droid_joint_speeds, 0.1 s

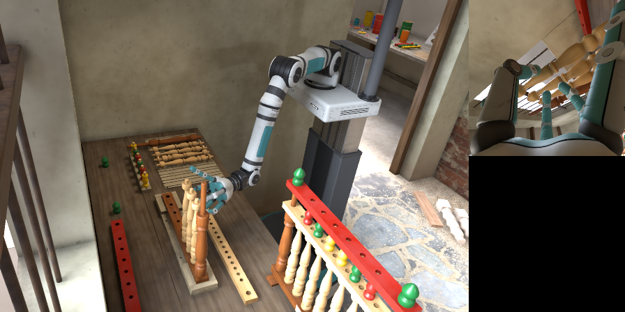R joints -31 78 82 12 -70 -92, 749 360 190, 94 34 -2, -34 94 3, 44, tips 0 -30 146, 113 -37 129, 18 24 146, -18 24 147, -112 -36 130. Torso joints 866. Base. Camera 1078 1321 1004, -37 -77 -52, -92 39 7

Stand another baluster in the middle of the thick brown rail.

[-0.03, -0.10, 0.26, 0.02, -0.16, 0.03, 0.72, 0.000, 0.000, 0.000, 0.000, 0.000, 0.000, 0.000, 0.000, 0.000, 0.000, 0.000, 0.000, 0.000, 0.000, 0.000, 0.000, 0.000, 0.000, 0.00]
